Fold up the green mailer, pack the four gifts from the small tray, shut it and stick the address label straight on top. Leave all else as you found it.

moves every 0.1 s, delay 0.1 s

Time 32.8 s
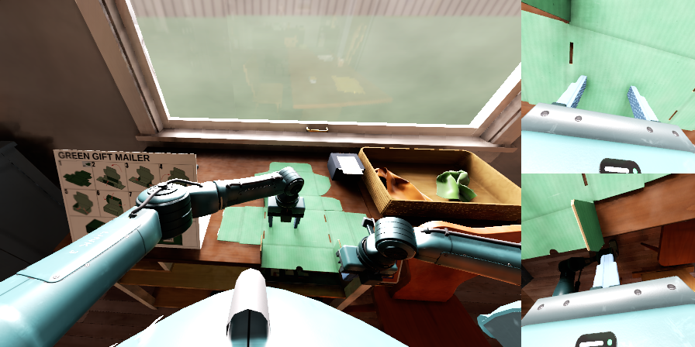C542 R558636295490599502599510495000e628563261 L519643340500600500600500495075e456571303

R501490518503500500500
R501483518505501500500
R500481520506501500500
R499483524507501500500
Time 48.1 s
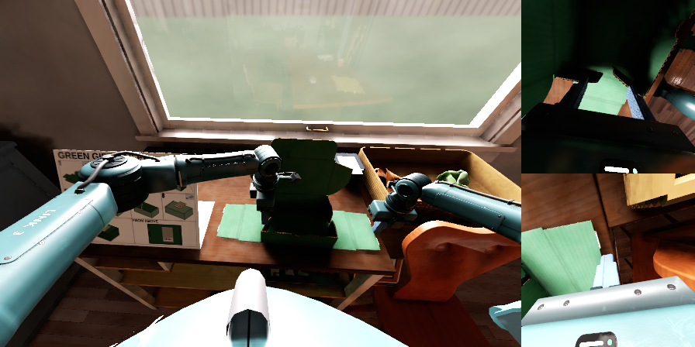C542 R597642334494600501599506492000e625563269 L503626341500600502494502400069e437559308

R496489502502500519500
R495489502502500519500
R494489502501500517500
R490487503501500512500
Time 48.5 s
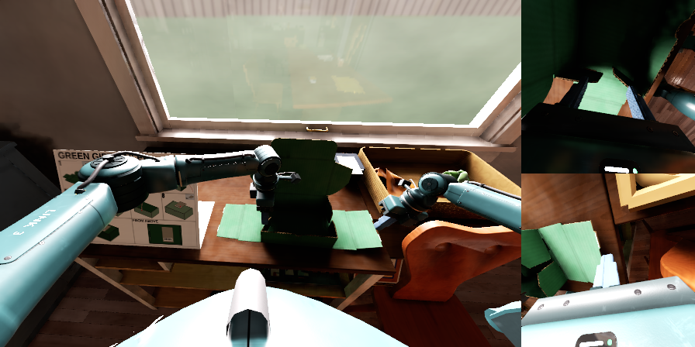C542 R596637334467594503594533492000e627560264 L503626341500600502494502400069e437559308

R485486503500500507500
R477491504500500504500
R472495504500500502540
R470491504500499501540
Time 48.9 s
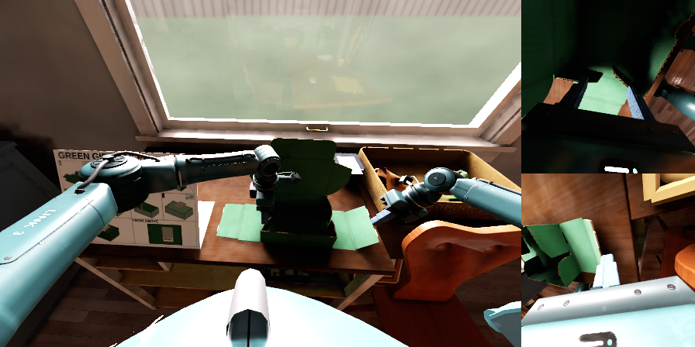C542 R590631335458591504590542492000e628559263 L503626342500600502495502400070e437559308

R472484504500499502540
R471482505500500507540
R467487505500500511540
R464498505501500513500e496505507
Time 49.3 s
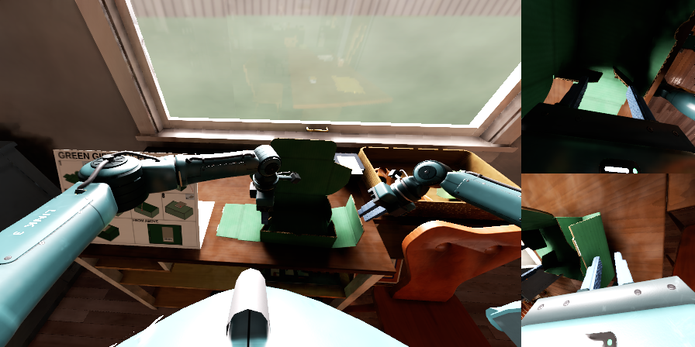C542 R578624336452588504587548493029e627560265 L503626342500600502495502400069e437559308

R464506505501500512500
R464508505500500507500
R465507504500500501500
R471506504499500494500
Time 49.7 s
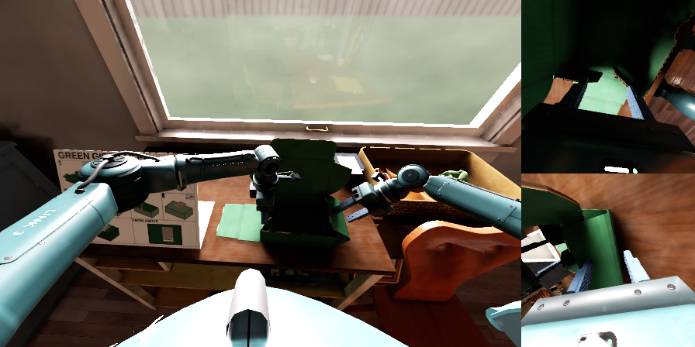C542 R562625337441580505580559493055e625563268 L503626342500600502495502400070e437559308

R479506503498500489500
R488506502498500485500
R495506501498500482500
R498506501498500481500
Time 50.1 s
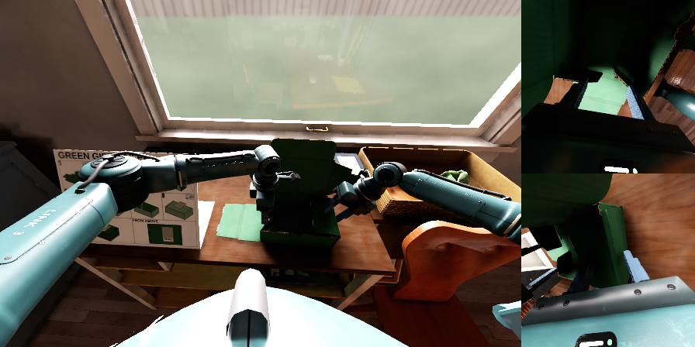C542 R555627337455589504589545492055e621565275 L503626342500600502495502400070e437559308

R498506501498499481500
R499507502498499481500
R500507501498500481500
R500507501498500482500
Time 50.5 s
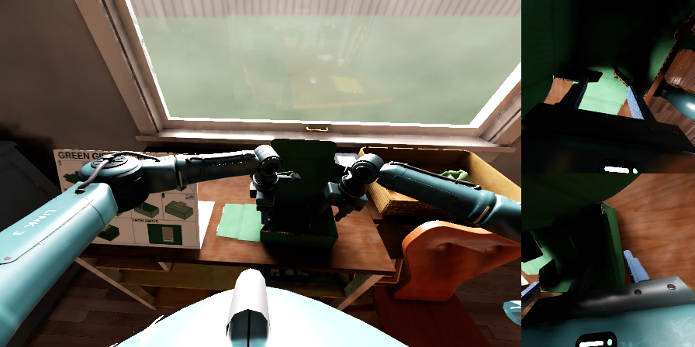C542 R554629338482598502598518492055e616565282 L503626342500600501495501400069e437559308

R500507501498500484500
R500506501499500490500
hold
hold
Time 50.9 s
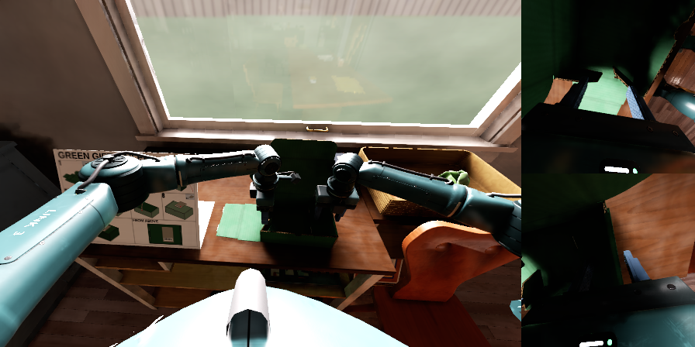C542 R554630338500600501600500492055e610566289 L503626341501600501495501400069e437559308

R502505505505500499495
R503507508511500499500
R504508509515500499500
R504508509516500499500
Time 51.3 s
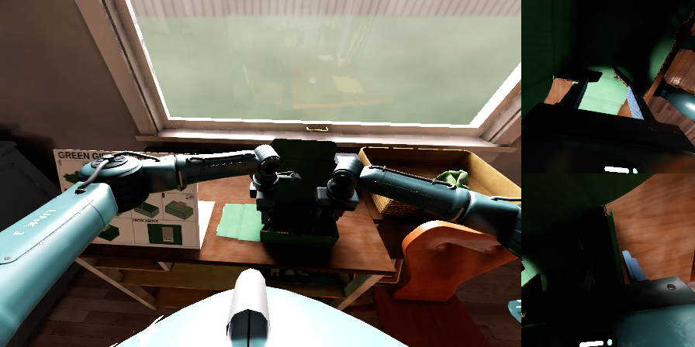C542 R555631339501599511600500492050e611567288 L503626341501600501495501400069e437559308

R504509510517500498500
R504508510517500498500
R504508509516500498500e506502491
R504507509516500498500
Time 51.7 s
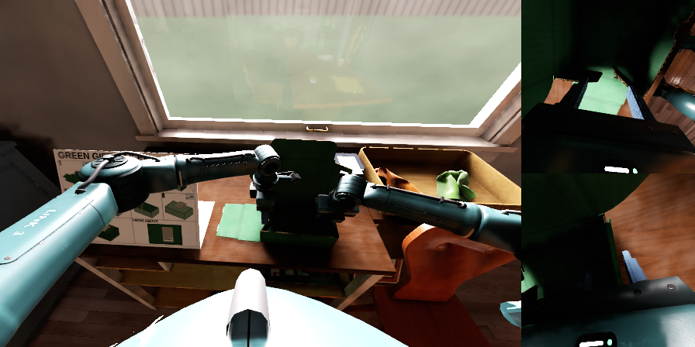C542 R556634343503593536600500492050e614568283 L503626341501600501495501400069e437559308

R503507509516500499500
R504507507515500499500
R507506505510500499500
R508505503504500499500
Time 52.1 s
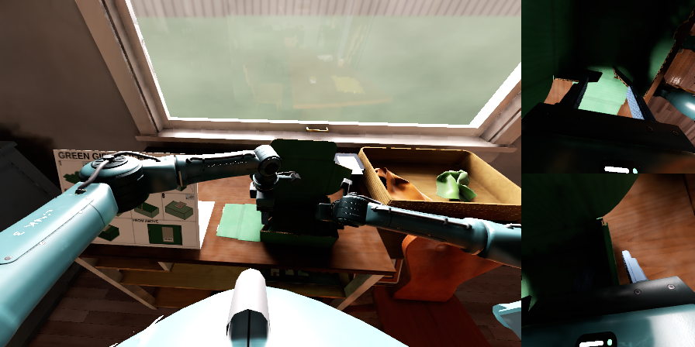C542 R557636345504583555600500492050e616570279 L503626341501600501495501400069e437559308

R506504502501500499500
R504503502500500499461
hold
R504502502
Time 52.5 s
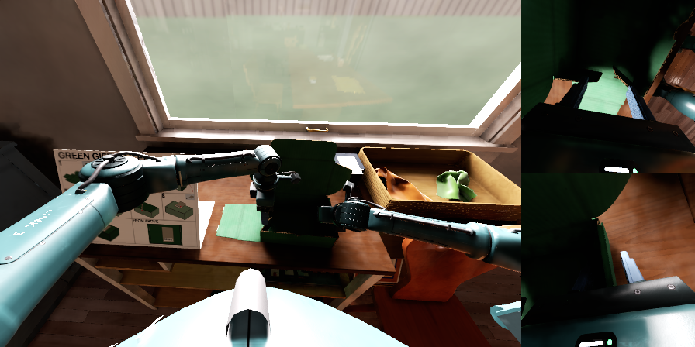C542 R558637345504582557600501492040e617571277 L503626341501600501494501400069e437559308

hold
R507501502500501499473 L497514500
hold
hold
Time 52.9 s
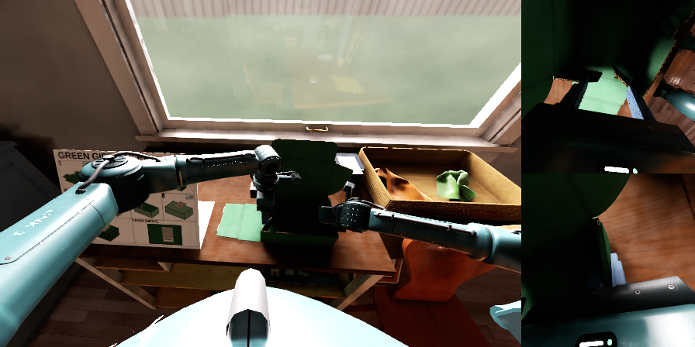C542 R558637345504582558600501492010e617571277 L503626341501600501494501400069e437559308

hold
hold
hold
R503505502499500500508
R503510502
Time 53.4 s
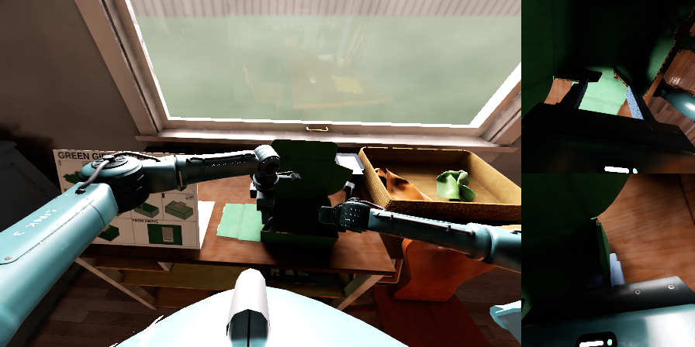C542 R559637345505582558600500491008e617571277 L503626341501600501494501400069e437559308

R503516502
R503520501
R503518501498499499508
hold
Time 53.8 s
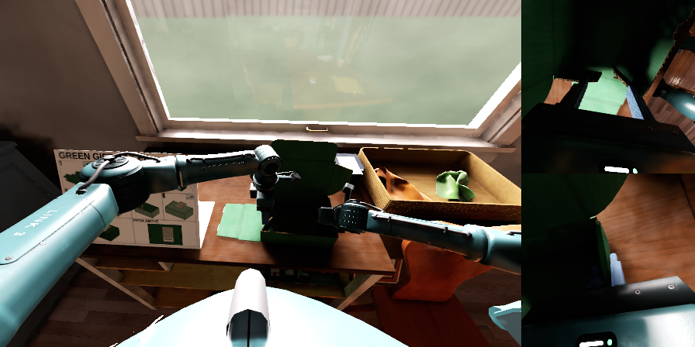C542 R559639346505581558600500491010e617572278 L503627342501600501495501400069e437559308

hold
hold
hold
R503517501
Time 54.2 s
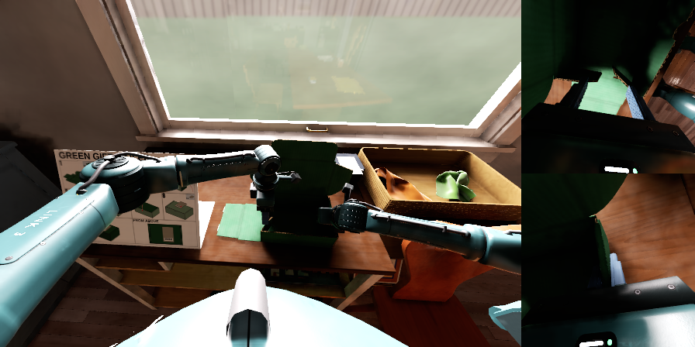C542 R559639346505582557600500491010e616572278 L504627342501600500495500400069e437559308

R503519501
R503519501500499500500
hold
hold
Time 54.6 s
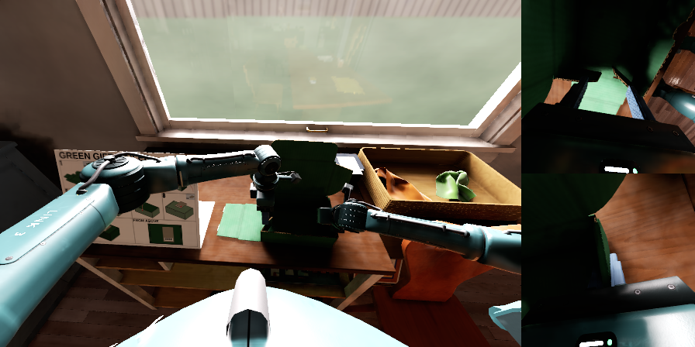C542 R559640346505582556600500491009e616572278 L504627342501600500495500400069e437559308

hold
R503518502501499500508
R503519502
R503521502
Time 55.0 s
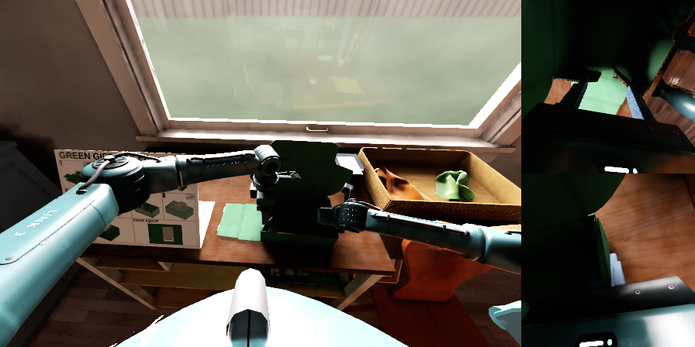C542 R559640346505583556600500491009e616572278 L504626342501600500495500400069e437559308

hold
hold
hold
hold
